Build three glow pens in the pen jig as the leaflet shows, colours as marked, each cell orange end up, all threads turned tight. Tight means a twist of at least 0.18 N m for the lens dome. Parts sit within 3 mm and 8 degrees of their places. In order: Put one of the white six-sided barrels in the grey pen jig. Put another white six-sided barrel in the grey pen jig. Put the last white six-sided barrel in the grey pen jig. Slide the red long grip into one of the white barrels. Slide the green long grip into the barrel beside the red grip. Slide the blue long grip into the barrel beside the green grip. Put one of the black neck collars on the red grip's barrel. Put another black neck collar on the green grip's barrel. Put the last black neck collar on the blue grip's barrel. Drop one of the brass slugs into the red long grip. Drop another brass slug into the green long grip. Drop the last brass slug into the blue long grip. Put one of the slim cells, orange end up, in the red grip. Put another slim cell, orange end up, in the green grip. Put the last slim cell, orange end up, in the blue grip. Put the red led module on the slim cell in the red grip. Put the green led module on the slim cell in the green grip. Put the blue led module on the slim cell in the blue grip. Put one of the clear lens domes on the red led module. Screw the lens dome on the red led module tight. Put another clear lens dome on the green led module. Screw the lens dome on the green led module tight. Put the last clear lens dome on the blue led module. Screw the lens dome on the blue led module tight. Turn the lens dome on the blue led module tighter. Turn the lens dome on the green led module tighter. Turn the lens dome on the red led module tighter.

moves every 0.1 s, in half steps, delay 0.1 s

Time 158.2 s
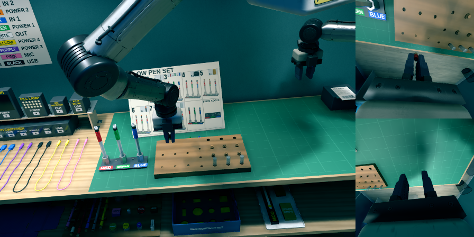C534 R613634504500600500600500508032e682579461 L480652447500600500600500499009e448555391

L398456521
L398456521
L398458521
L398462521
L393468522
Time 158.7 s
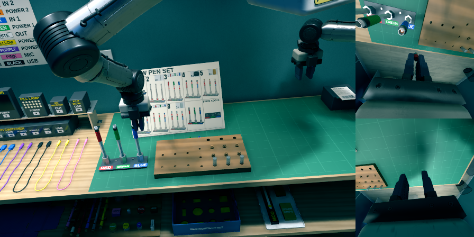C534 R613634504500600500600500508032e682579461 L451640454500600500600500499009e441543391

L392476523
L391486522e490490527
L391494522
L391498522
L399504519
